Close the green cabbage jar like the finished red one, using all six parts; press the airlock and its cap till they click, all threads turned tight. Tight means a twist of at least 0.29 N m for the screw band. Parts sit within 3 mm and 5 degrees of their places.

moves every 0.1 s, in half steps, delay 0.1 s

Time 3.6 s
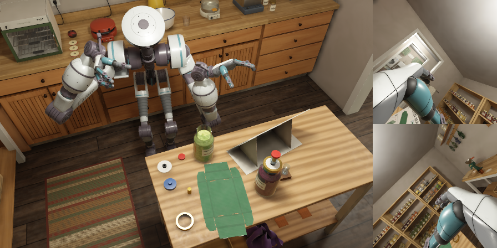C548 R416713517589512457457492410119t521486652i530630654m506630655e311799546 L562739542556499417424540449119t521513652i530370654m506370654e532865585

hold
R500496500 L500496500e485500493
R499488502e487480509 L500488500e452498482
R499476502e479464515 L499476502e427488473
R498464503e477452518 L498464503e418476472
R498454503e482444517 L498454503e422464474
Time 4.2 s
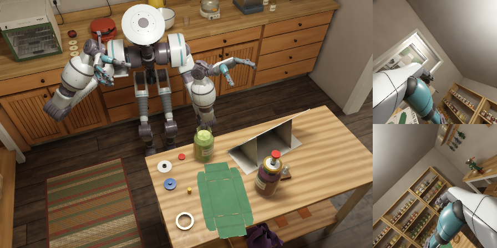C548 R416709518589512457458492410119t521486652i530630654m506630655e309796547 L562735542555499417424540449119t521514652i530370654m506370654e524863581

R500446504e483438515 L501446503e425452473
R501440503498500499500e487436513 L502440501498500499500e430444472
R499444502e491442511 L500446500e442448480
R499452502e494450510 L499452502e453452489
R499456502e492450512 L499456502e458454495
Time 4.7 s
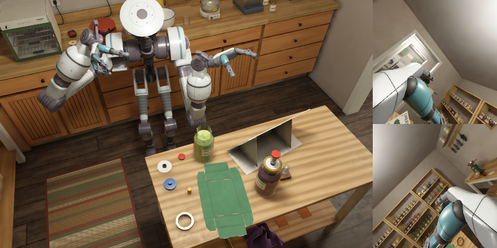C548 R416695518589511457457491410119t521486652i530630654m506630655e306780551 L562721542555498417424540449119t521514652i530370654m506370654e506851574

R499456502e491450513 L499456502e461452499
R499454502e491450513 L500456500e460452500
R501452503e494448513 L499452502497498501500e458448499
R501452503e493450515 L499452502e458448502
R499454502499500502500e491450518 L501454503e461448506
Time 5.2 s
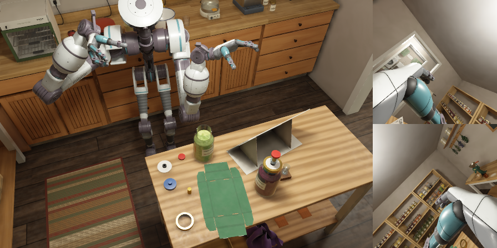C548 R416683519590511457458491410119t521486652i530630654m506630655e304767554 L562709543556498417424539448119t521514652i530370654m506370654e496838573

R499452502e490450520 L501452503e460446507
R501448503e492446521 L499450502e456442505
R501452503e492448521 L499452502e454444509
R499454502e490450522 L500454500e455444511
R499456502e490452527 L500456500e453444515
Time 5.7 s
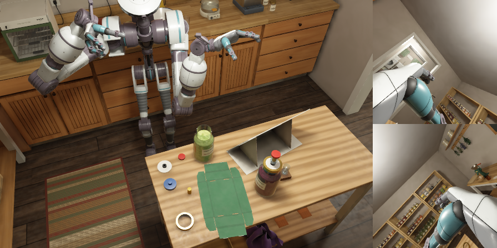C548 R416671520590511457458490410119t521486652i530630654m506630655e302754559 L562697543556497417424539448119t521514652i530370654m506370654e485824575

R499456502e490452527 L500456500e449442517
R500458500e491454530 L500460500e446442522
R500466496e490456534 L501466498e441444526
R500476493e488462537 L500474496e438448534
R501488491503500499500e490476534 L500488493503500499500e440458531
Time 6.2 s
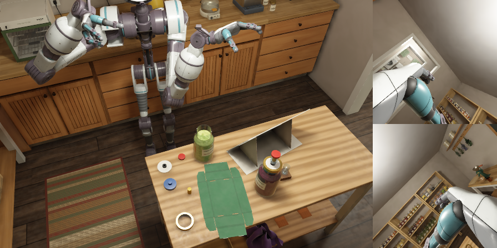C548 R416660519590511457458490410119t521486652i530630654m506630655e300742566 L562686543556497417424539448119t521514652i530370654m506370654e472809580

R500502488e495490518 L501502491504500500500e449472517
R500510488 L501512491e469490504
Le489498495
R502494501500500500500
hold
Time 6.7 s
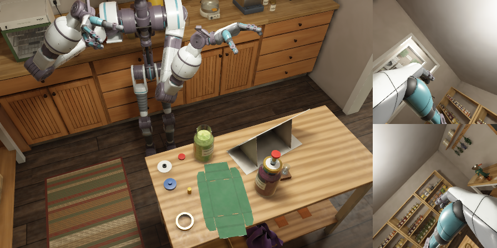C548 R416661517590512457458492410119t521486652i530630654m506630655e299740570 L562687541556499417424540449119t521514652i530370654m506370654e462804584

hold
L501494503
L498490499498502499500
L497484493498502496500
L495474490495502492500
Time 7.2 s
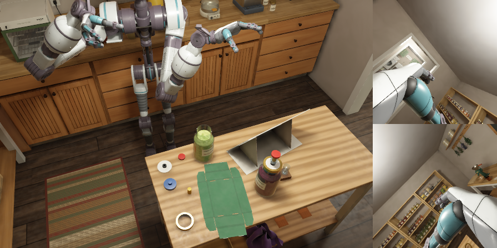C548 R416661517590512457458492410119t521486652i530630654m506630655e299739570 L562686541555498417424540449119t521514652i530370654m506370654e462803584

L494464487494504491500
L494456487493506488500e517486487
L493452488491506487500e523488491
L495458490492504486500e528496494
L498464492492504486500e534502498
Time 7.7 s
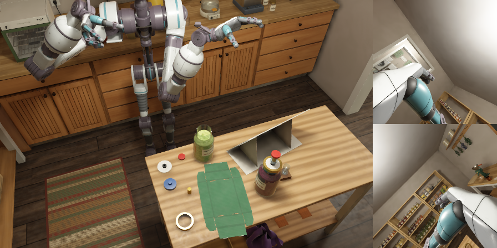C548 R416661517590512457458492410119t521486652i530630654m506630655e299739570 L560675538552489415426544449119t521514652i530370654m506370654e466800581

L502472494493502488500e539508501
L504472498493502488500e543510504
L504478498494502487500e546514506
L504478498492502486500e550516508
L504476498492502486500e556514509
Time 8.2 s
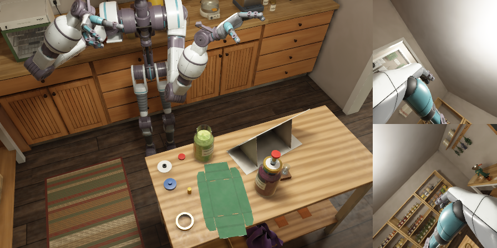C548 R416661517590512457458492410119t521486652i530630654m506630655e299739570 L561668537549479415430549448119t521514652i530370654m506370654e476802581

L503472499494504484500e559512512
L502474497495504482500e561514515
L500474496495506482500e565514518
L499474494493506481500e568512520
L498476496493506481500e573512523
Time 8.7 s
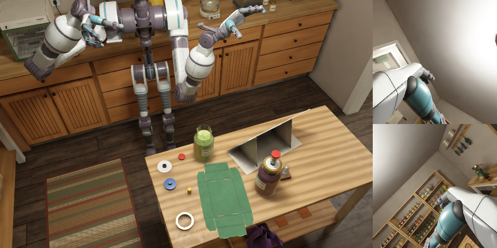C548 R416661517590512457458492410119t521486652i530630654m506630655e299739570 L561661536542468415436556447119t521514652i530370654m506370654e491805584

L497478493494506480500e577512525
L495476492496508481500e580508527
L494476491497510479500e581506530
L493478493497510479500e583504534
R500500500 L494484491497512479500e585504538
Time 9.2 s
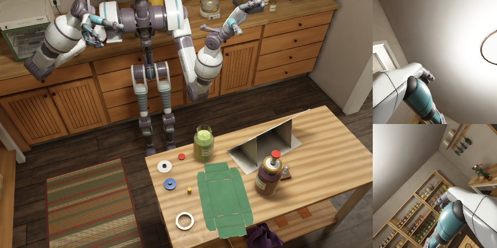C548 R416661517590512457458492410119t521486652i530630654m506630655e299739570 L559655534531458415443564448119t521514652i530370654m506370654e509807590

L492486490498512477500e587502541
L493492488500512478500e587500546
L494498491501512479500e588498551
L494504491503512481500e587498558
L492506490505514482500e589494561
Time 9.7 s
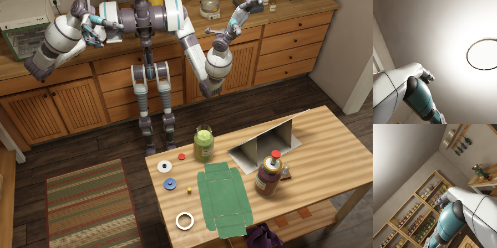C548 R416661517590512457458492410119t521486652i530630654m506630655e299739570 L556653531514453413451573453119t521514652i530370654m506370654e530808600

L493510488506514483500e587488565
L499520487508514484500e587488572
L510536485513516487500e584490580
L525556480519516496500e581492592
L535568479522516502500e579490600
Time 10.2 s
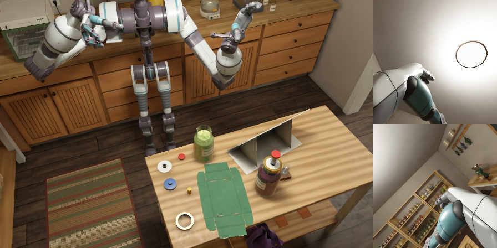C548 R416661517590512457458492410119t521486652i530630654m506630655e299739570 L556659527497459409456583464119t521514652i530370654m506370654e551806617

L537568483524516503500
L536572485526516504500
L533568485525516506500
L530570486526516507500e568462598
L527570487527516510500e569450601
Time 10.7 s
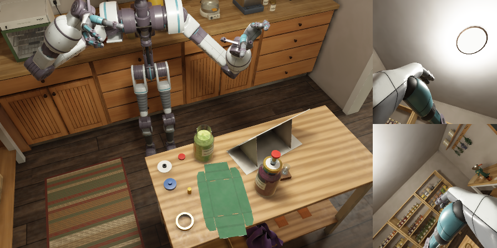C548 R416661518590512457458492410119t521486652i530630654m506630655e299739570 L564677522485478404449585488119t521514652i530370654m506370654e569802641

L526568488529514511500
L524564492529512511500
L521566492529512511500e555432585
L520564491529512511500e551426580
L517560492527512513500e548418573
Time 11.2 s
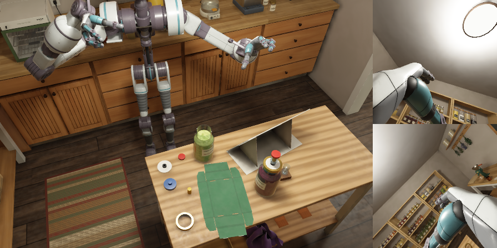C548 R416661517590512457458492410119t521486652i530630654m506630655e299739570 L570696520474499403442580515119t521514652i530370654m506370654e584789663

L514556492527510513500
L512560493527508513500
L509554494527508513500e534410550
L507554493527506513500e533400545
L506552494527506513500e529400537
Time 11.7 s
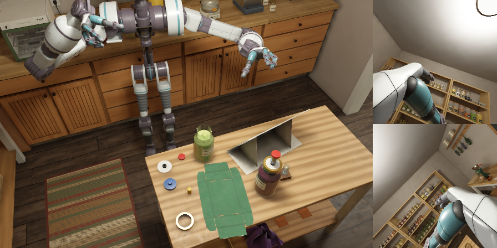C548 R416661517590512457458492410119t521486652i530630654m506630655e299739570 L572711518465518408435567537119t521514652i530370654m506370654e594771678

L504554493527504513500e523410531
L503550492526504514500e519408522
L500548493525504513500e516406515
L497546493526502512500
L495546492526502512500
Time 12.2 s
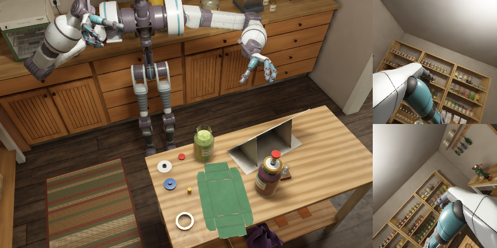C548 R416661517590512457458492410119t521486652i530630654m506630655e299739570 L573725516458533415430548553119t521514652i530370654m506370654e599748685

L493540493523500512500
L493542493521500511500
L493540493521500511500e504420490
L493538493521500508500e499420487
L493538493521498508500e498428485
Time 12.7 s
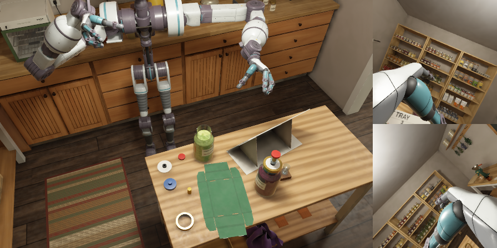C548 R416661517590512457458492410119t521486652i530630654m506630655e299739570 L571736515453544423427529561119t521514652i530370654m506370654e601730685

L490538494518498509500e500438481
L490532494516498508500e498442480
L490530494516498508500e497446482
L490530496515498507500e494448480
L490532496515498507500e495456478
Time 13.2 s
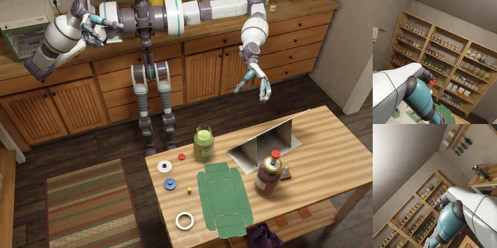C548 R416660518590512457458492410119t521486652i530630654m506630655e299739570 L568745513451551429424514563119t521514652i530370654m506370654e601715680

L490528496513498506500e494460480
L492522495511498505500e495464482
L492522497510498504500e495470482
L492518497510498504500e495474482
L492512497508500503500
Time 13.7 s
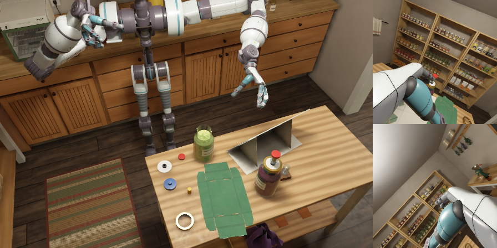C548 R416661517590512457458492410119t521486652i530630654m506630655e299739570 L566752513449555434422504563119t521514652i530370654m506370654e599706675

L494514498506500502500
L496512500504500500500
L498508499503498502500
hold
hold
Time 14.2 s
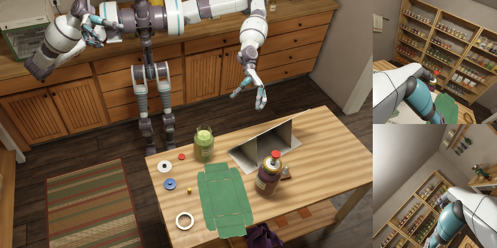C548 R416661517590512457458492410119t521486652i530630654m506630655e299739570 L565755512449557436422500562119t521514652i530370654m506370654e598702673

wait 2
B502503498
B505508495
L501502498 B508513491
B511517488
B514521485
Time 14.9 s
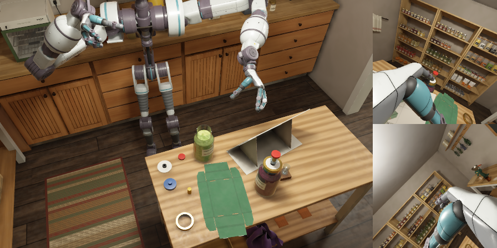C548 R416660517589511456457492410119t521486652i530630654m506630655e300739571 L565754510448557436423501563119t521514652i530370654m506370654e601702669

B517525483
B519529480
B521531478
B523534476
B525536475
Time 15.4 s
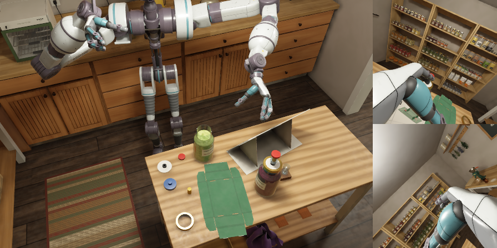C548 R421661511586512450451492413119t521486652i530630654m506630655e308739572 L569755494444557440427500568119t521514652i530370654m506370654e615702651

B526538473
B527539473
B527540472
B527540472
B527539472
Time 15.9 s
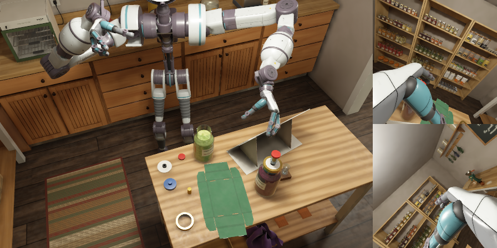C548 R427661501581512443443492418119t521486652i530630654m506630655e320739573 L573755471439557445433500575119t521514652i530370654m506370654e633702623

B526538473
B525537475
B523535476
B521532478
B519528480
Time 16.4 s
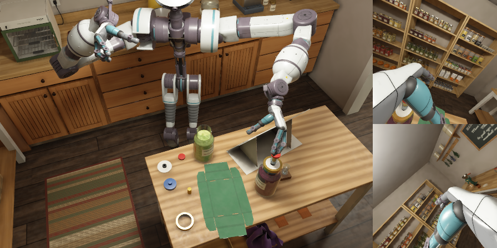C548 R432661491575512435436492424119t521486652i530630654m506630655e332739573 L574755448434557451441500581119t521514652i530370654m506370654e648701594

B517525482
B515521485
B512518488
B509513491
B505509494
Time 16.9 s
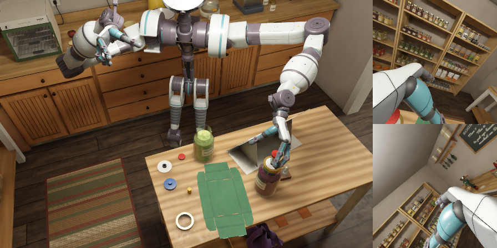C548 R434661485571512431431492428119t521486652i530630654m506630655e339739572 L573755433431557455446500584119t521514652i530370654m506370654e656701574

hold
L497496505
hold
hold
hold
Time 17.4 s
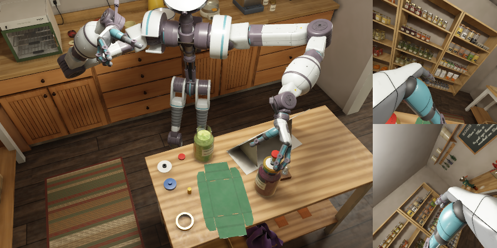C548 R434660484571512430431492429119t521486652i530630654m506630655e341739572 L573755431431557456447500585119t521514652i530370654m506370654e657702571

hold
hold
hold
hold
hold
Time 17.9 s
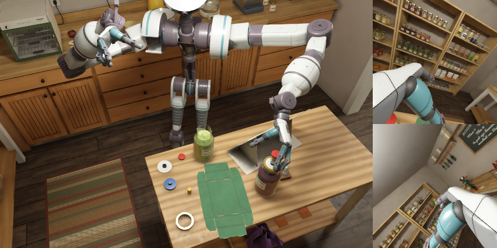C548 R435661484571512430431492428119t521486652i530630654m506630655e341739572 L573755430431557456447500585119t521514652i530370654m506370654e657702571

hold
Rm500499500
Ri498500500m500485501
Ri495500500m500447484
Ri493500499m502430455
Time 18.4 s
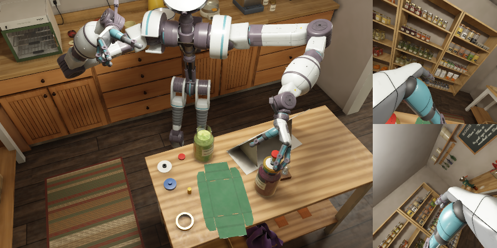C548 R434661484571512430431492429119t521486652i530630654m506627655e341739572 L573755430431557456447500585119t521514652i530370654m506370654e657702571

Ri494500499m503445446
Rm502476459
hold
Rm500498492
Rm500500494
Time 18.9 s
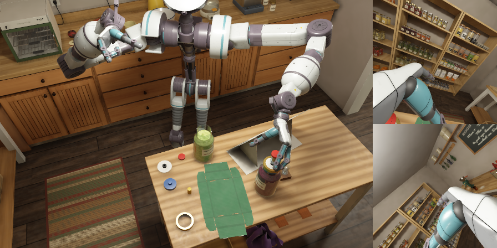C548 R434661484571512430431492429085t521486652i522629653m508554598e341739572 L573755431431557456447500585119t521514652i530370654m506370654e657702571

hold
R503504499t500502501i499491502
R510514492t500506501i499487502
R518534483501498503500t500509501i500485501
R525564476505496508500t500511501i500488500
